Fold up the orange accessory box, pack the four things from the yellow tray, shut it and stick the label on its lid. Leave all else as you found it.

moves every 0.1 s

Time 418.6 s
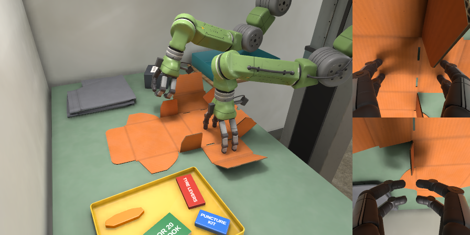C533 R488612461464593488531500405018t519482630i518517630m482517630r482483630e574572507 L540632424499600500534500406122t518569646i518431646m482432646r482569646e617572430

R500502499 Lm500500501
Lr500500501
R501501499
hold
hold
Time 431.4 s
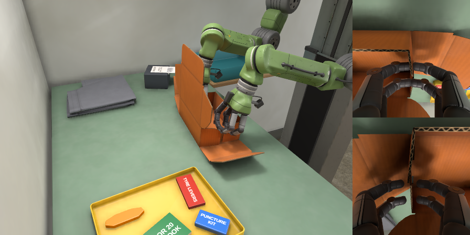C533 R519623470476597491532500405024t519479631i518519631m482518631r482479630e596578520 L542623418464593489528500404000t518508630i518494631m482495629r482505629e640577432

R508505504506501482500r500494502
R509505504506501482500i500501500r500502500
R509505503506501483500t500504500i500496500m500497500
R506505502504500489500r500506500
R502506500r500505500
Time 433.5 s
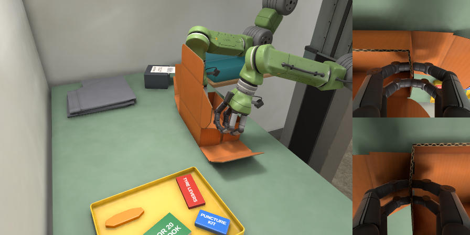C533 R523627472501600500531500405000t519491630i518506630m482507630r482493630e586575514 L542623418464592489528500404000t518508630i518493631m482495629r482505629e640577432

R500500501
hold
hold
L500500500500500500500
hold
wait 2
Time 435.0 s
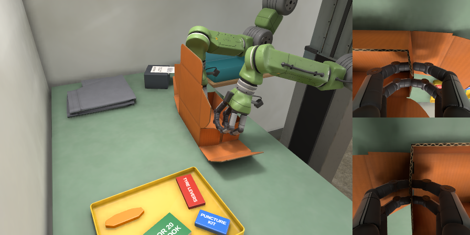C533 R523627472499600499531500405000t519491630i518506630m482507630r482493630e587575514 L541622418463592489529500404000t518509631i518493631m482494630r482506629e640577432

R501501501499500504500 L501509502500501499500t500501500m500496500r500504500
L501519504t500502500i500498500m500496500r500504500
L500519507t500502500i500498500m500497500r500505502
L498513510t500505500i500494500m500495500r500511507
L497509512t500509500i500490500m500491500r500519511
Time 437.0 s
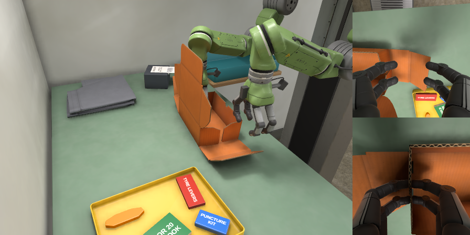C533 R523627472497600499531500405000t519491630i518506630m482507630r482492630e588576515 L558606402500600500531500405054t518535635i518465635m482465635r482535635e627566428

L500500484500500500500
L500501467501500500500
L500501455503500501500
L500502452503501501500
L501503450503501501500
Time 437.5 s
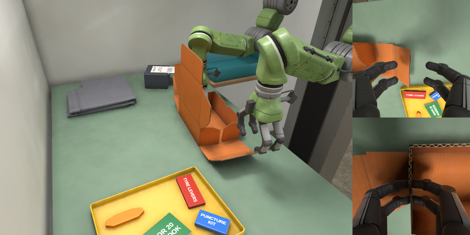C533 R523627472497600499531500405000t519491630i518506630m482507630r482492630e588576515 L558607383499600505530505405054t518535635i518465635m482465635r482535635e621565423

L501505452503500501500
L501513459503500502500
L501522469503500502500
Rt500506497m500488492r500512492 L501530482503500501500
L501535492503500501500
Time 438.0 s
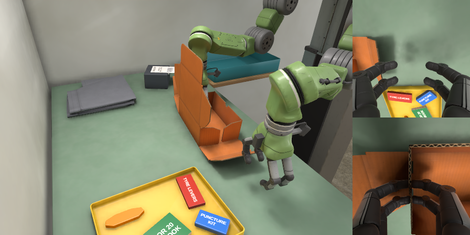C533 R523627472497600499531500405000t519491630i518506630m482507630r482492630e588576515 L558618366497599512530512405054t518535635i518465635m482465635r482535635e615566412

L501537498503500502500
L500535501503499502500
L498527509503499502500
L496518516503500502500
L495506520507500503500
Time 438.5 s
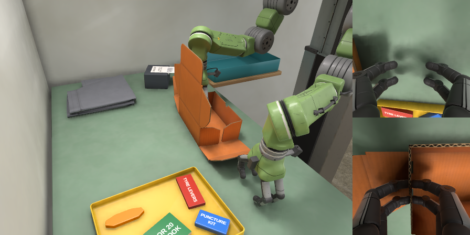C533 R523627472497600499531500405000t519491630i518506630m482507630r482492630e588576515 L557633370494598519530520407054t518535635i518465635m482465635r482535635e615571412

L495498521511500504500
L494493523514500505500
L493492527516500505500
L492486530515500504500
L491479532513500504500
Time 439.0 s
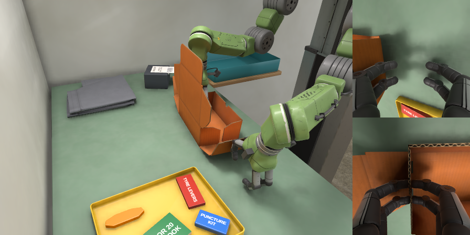C533 R523627472497600499531500405000t519491630i518506630m482507630r482492630e588576515 L553629382488590541528543414054t518535635i518465635m482465635r482535635e615570411

L491476533508500503500
L491476532t500498497i500502497m500502497r500498497
L492479530t500497499i500504499m500504499r500496499
L493482527t500494498i500509498m500509498r500491498
Re500501500 L493483525t500491498i500513497m500513497r500487497e501495508
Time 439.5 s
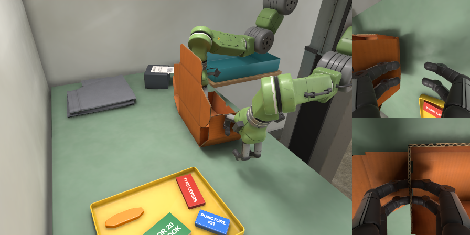C533 R523627472496600499531500405000t519491630i518506630m482507630r482492630e588576515 L548617397485587546526549417046t518532633i518470633m482470633r482531633e617570417

L493484525t500495498i500507498m500507498r500492498
L491488531499500499500t500502499i500495499m500495499r500504499
L489494537497500499500t500499499i500497500m500496500r500503500
L488499539496500499500t500500499i500496499m500494499r500504499
L490504536496500499500
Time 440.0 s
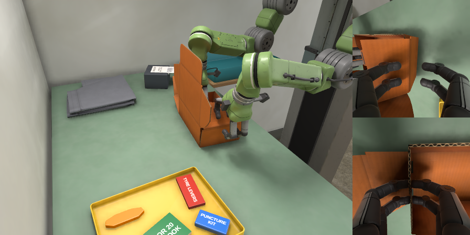C533 R523627472496600499531500405000t519491630i518506630m482507630r482492630e588576515 L542613416487590543527544415038t518527631i518473630m482473630r482527631e618570422

L495504522t500501500i500499500r500501500
L499501508m500498500
Lm500498501
Li500499501
Lt500499500i500500501m500498501r500499500
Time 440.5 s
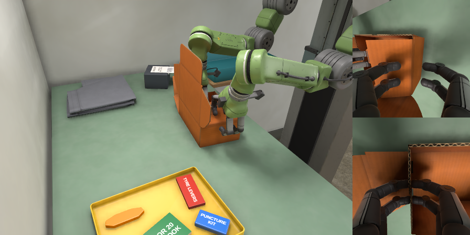C533 R523627472496600499531500405000t519491630i518506630m482507630r482492630e588576515 L541614419487590542527544414039t518528631i518473630m482471630r482528631e619571424

L500503502m500501501
L499507505t500496499i500506498m500505499r500494498
L499508505t500491497i500513495m500513496r500487495
L500507504t500486493i500522489m500522490r500479489
L500506503497500499500t500484492i500524487m500524487r500477487
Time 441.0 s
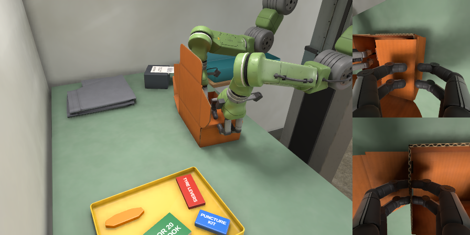C533 R523627472496600499531500405000t519491630i518506630m482507630r482492630e588576515 L541616421487590542527544414010t518515626i518489623m482486623r482512624e619572424

L500506502493500498500t500490496i500514494m500514494r500486493
L500506502490500497500t500510506i500483510m500485511r500516510
L500506503490500497500i500475514r500516509
L501511504489500496500i500472513m500482511r500517509
L501518504486500494500i500476511m500483510r500507503
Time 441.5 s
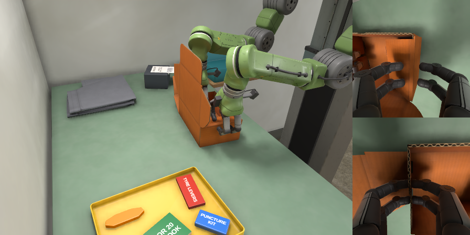C533 R523627472496600499531500405000t519491630i518506630m482507630r482492630e588576515 L540619421492596525529527408033t518522630i518473632m482478629r482522630e618571426

L501520502484500495500i500488505m500488507r500502501
L501519500486500496500t500499500i500501499m500492503
L502519499487500496500i500505497m500494501r500498500
L501517498488500496500t500498501i500510497m500497500
L501511498491501497500t500499500i500501501m500502500r500497499
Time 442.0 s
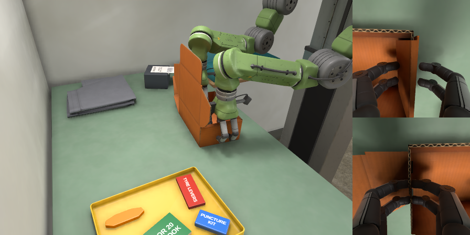C533 R523627472496600499531500405000t519491630i518506630m482507630r482492630e588576515 L541628420499600504530504405035t518521630i518470632m482466634r482522631e617573429

L502505498495500499500t500498499i500502501m500507499r500495498
L501502498t500498499i500501500m500507498r500495498
Lt500497499i500504499m500506498r500496498
L501500499i500505497m500505497r500496498
Ri500490494m500489493 Lt500496498i500506495m500507495r500495498
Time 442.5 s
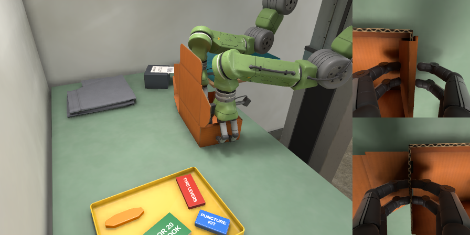C533 R523627472496600499531500405000t519491630i518506630m482507630r482492630e588576515 L541630419500600499531499405029t518518629i518473632m482472632r482516628e617573429

Lt500495498i500507495m500507495r500494498
Lt500495499i500507497m500507497r500495499
Lt500496499i500506498m500506498r500495499
Lt500496499i500507498m500506498r500495499
Lt500495499i500507498m500507498r500494498
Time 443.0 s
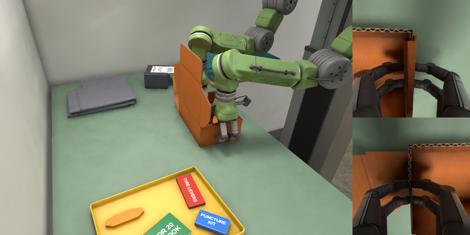C533 R523627472496600499531500405000t519491630i518506630m482507630r482492630e588576515 L541630419500600499531499405014t518510627i518481627m482481628r482509627e617573429

Lt500495499i500508497m500508497r500493497
Lt500495499i500508497m500508497r500491497
Lt500495499i500508498m500508498r500490497
Lt500495498i500508497m500508497r500489496
Lt500495498i500509496m500508496r500489495
Lt500495497i500510495m500509495r500488493
Lt500494497m500510495
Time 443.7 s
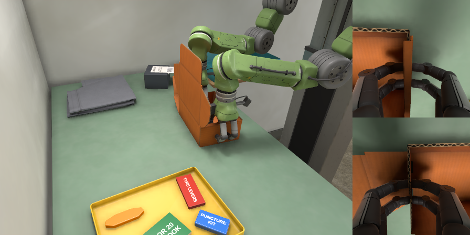C533 R523627472496600499531500405000t519491630i518506630m482507630r482492630e588576515 L541630419500600499531499405005t518506627i518485628m482485628r482506627e617573429

Lt500494496i500511494m500511494r500487492
Li500512494
L500500501i500511494r500488493
L500501501t500496498i500508496m500508496r500490495
L500502501t500497498i500506497m500506497r500492496
L501504501t500498499i500505498m500505498r500493497
L501505501t500499499i500504498m500504498r500494497
L501506501t500499500i500503499m500503499r500495498
hold
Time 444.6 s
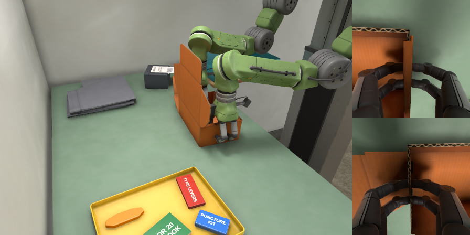C533 R523627472496600499531500405000t519491630i518506630m482507630r482492630e588576515 L541630419500600499531499405005t518506627i518485627m482485628r482506627e617573429

L501505501t500500501i500502500m500502500r500496499
L501505501
Lm500501500
Lt500499500i500501500
L500500500500500500500
hold
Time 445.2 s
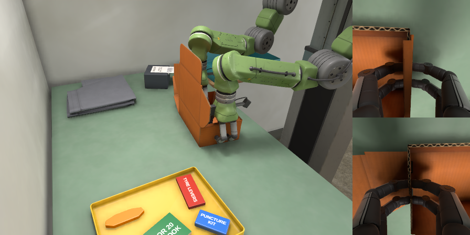C533 R523627472496600499531500405000t519491630i518506630m482507630r482492630e588576515 L541631419500600499531500405006t518507628i518484628m482484628r482506627e617573429

hold
L501500501t500499499
hold
L500500500
Lr500496498
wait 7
Li500501500m500501500r500499500
Lt500501500i500499500m500499500r500501500
Lt500502500
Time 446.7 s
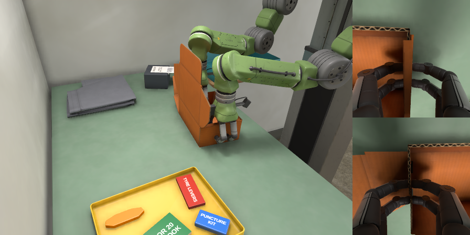C533 R523627472496600499531500405000t519491630i518506630m482507630r482492630e588576515 L541631419500600499531499405008t518507628i518483628m482483628r482507628e617573429

Lt500502500i500498500m500498500r500502500
L501500500t500503500i500497500m500497500r500503500
Lr500503500
Li500498500m500498500
L501499500500500501500r500501500
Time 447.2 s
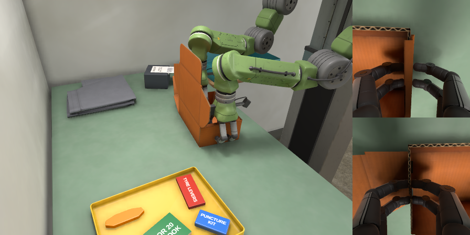C533 R523627472496600499531500405000t519491630i518506630m482507630r482492630e588576515 L541631419500600499531499405015t518511628i518480628m482479628r482510628e617573429

L502497501498500506500
L502494501496501513500
L503491501495501517500
L502488501494500518500
L501487501494499518500i500502499m500501500
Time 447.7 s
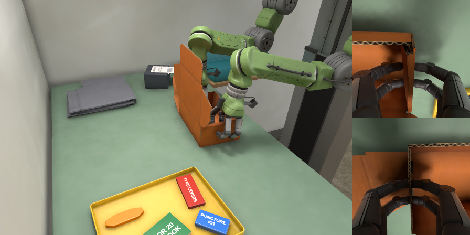C533 R523627472496600499531500405000t519491630i518506630m482507630r482492630e588576515 L540626419475596491531499405017t518511628i518478629m482479628r482510628e630576431

L501487501495500518500m500502500
L501488501495500518500i500503499m500503500
Rm500489494r500513491 L501488501494500518500m500504500r500499500
L501488501494500518500i500504499m500504500
L501488501495500518500m500504500
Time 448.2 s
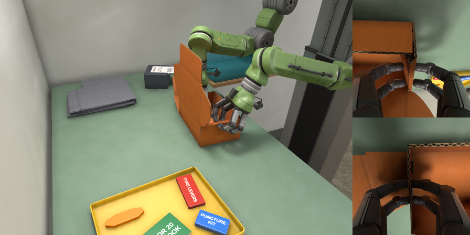C533 R523627472497600499531500405000t519491630i518506630m482507630r482492630e588576515 L540620419449584483531499405016t518511628i518479628m482483628r482511628e648577432

L501488500495500518500r500498499
L501488500495499517500i500503498r500499499
L501492500498496512500i500503498
L500496500502491506500
L501498499505489503500t500498499i500503499
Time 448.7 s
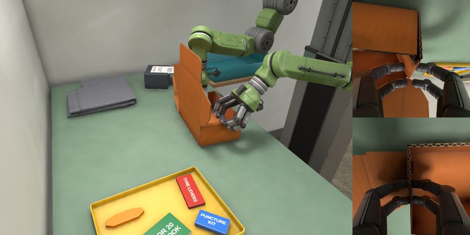C533 R523627472497600499531500405000t519491630i518506630m482507630r482492630e588576515 L540615419433570474539504408016t518512629i518481627m482486628r482510627e659576430

L501499499505489503500
L501499499503493502500t500497498
hold
L500499500i500502500
Lt500501501i500498503m500500502r500501503
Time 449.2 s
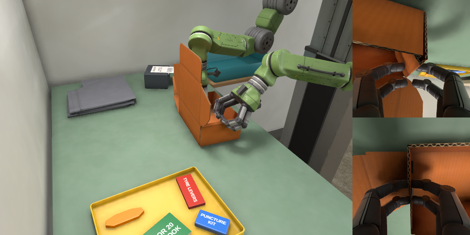C533 R523627472497600499531500405000t519491630i518506630m482507630r482492630e588576515 L540615418434569472546509412016t518512629i518481627m482486628r482510628e658576429

Li500497503m500502502r500499503
Lt500501501i500497503m500503502r500498502
Lm500504501r500496501
Lm500505500r500495500
Lm500505500
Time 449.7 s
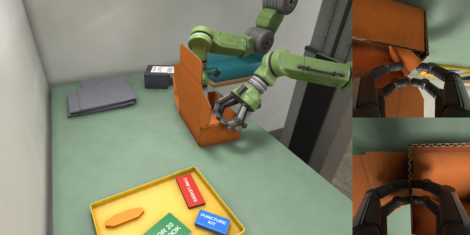C533 R523627472496600499531500405000t519491630i518506630m482507630r482492630e588576515 L540615418434569472546509412021t518514631i518478630m482490631r482506631e658576429

Lm500505500
Lm500505500
Lt500495497i500508497m500507495r500493495
Lt500490494i500515493m500513490r500486490
Lt500487492i500521489m500518486r500480486
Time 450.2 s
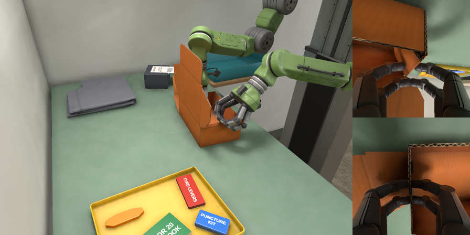C533 R523627472496600499531500405000t519491630i518506630m482507630r482492629e588576515 L540615418434569472546508412011t518510629i518484628m482494630r482505630e658576430

Li500516491m500517487
Lt500491496i500511495m500517489r500482489
Lt500490496i500512495m500518488r500481488
Lt500490495i500513494m500519487r500481487
L500500501t500490494i500514493m500520487r500480487
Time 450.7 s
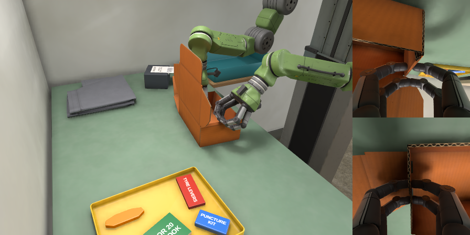C533 R523627472496600499531500405000t519491630i518506630m482507630r482492630e588576515 L540615418434569472546508412006t518508629i518486629m482493630r482503630e658576430

L500503501500500500500t500491495i500512494m500519489r500482489
L500507501499501499500t500492495i500511494m500518489r500483489
L500512502499502499500t500492496i500510495m500517490r500484490
L501517502t500493496i500509496m500516490
L501519501500502499500i500508497r500485490
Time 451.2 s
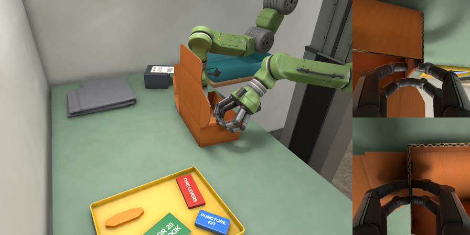C533 R523627472496600499531500405000t519491630i518506630m482507630r482492630e588576515 L539618418433569473544507410006t518509629i518487628m482493631r482503631e658576430

L501517501499503499500t500493496m500515490
L501519501499503498500i500508497m500515491r500485491
L502520501499502497500
L502521501
L502522500500500497500
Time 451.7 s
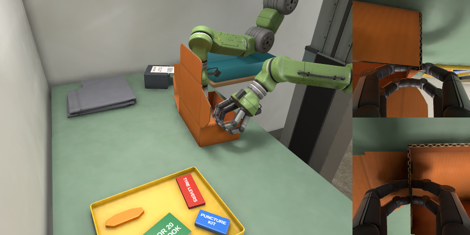C533 R523627472496600499531500405000t519491630i518506630m482507630r482492630e588576515 L539619419431568474539505408006t518509629i518487627m482493630r482503630e658576430

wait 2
Lt500493497i500507498m500515493r500486493
hold
R498501500
hold
R498501499500500500500
hold
Rt500505497i500491495m500491495r500511493 Lt500492497i500508497m500516492r500485492
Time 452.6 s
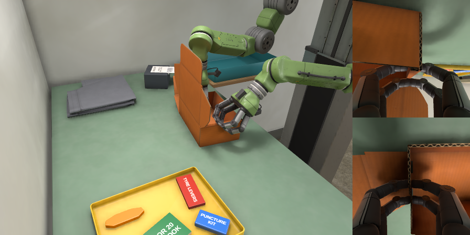C533 R523627472496600499531500405000t519491630i518506630m482507630r482492630e588576515 L539619419431567474539505408006t518509629i518487627m482493630r482503630e658576430

Rt500502499i500496498m500496498r500505497 L503515501t500489494i500513493m500521487r500480487
Rt500499500i500501500m500500501r500500501 L503507501t500488493i500514492r500480486
R500501497t500499500m500501500r500499500 L502505501m500522486
R502501493t500498500i500502500m500502500r500498500 L502505501
R505501489t500498500i500502500m500503500r500498500
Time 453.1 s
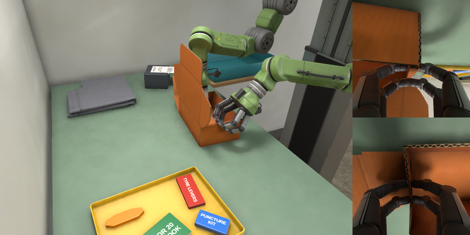C533 R523627471496600499531500405002t519489630i518507630m482508631r482491630e588576515 L539619419432569474539504408006t518509629i518487628m482493630r482503630e658576430

R505499486t500499500i500501500m500501500r500499500
R504484490t500493501i500508500m500507500r500493500
R502466496t500487501i500514500m500512500r500486500
R500453499t500481500i500518500m500517500r500481500
R500447501t500483503i500519503m500519502r500482503
